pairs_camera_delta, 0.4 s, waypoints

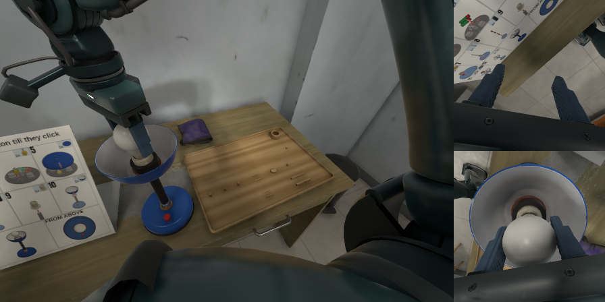R -176 -16 331, 0 70 71, -83 -40 39, 55. L -465 63 220, -1 70 71, 80 43 -42, 64. Base. Head -22 45. Camera 500, 0 -71 -71

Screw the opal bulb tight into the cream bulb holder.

R: position x=+2 y=+4 z=+5 rotation rx=+0.0 ry=+1.7 rz=+1.8 grip=-5 | L: position x=+0 y=+0 z=+1 | base forward=+0 left=+0 turn_left=+0.0
